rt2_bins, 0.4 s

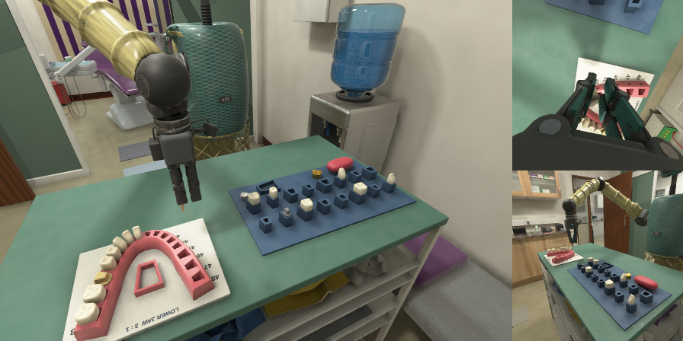R 793 -301 152, 0 0 -100, 99 -11 0, 16. Base. Camera 1250 -351 478, -76 36 -54, 44 90 -2

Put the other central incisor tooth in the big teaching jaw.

0 112 70 120 128 128 125 233 128 128 128
